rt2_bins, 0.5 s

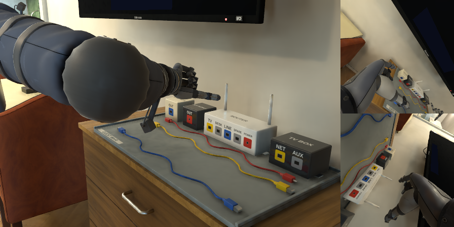R 557 -267 1051, 94 -23 -26, 24 97 1, 72, tips 15 -12 123, 15 105 124, 7 44 75, -10 39 68, -22 39 60. L 436 328 1137, 38 -91 -13, -86 -41 30, 72, tips 15 12 123, 15 -105 124, 6 -43 74, -10 -40 66, -22 -39 60. Base. Camera -27 -876 1247, 59 75 -29, 79 -61 0

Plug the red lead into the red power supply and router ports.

0 137 103 118 135 133 107 142 128 143 129 128 108 129 128 128 128 128 128 127 128 128 128 151 92 107 164 133 119 143 128 113 129 128 149 129 128 128 128 128 128 128 128 128 128 128 128 128
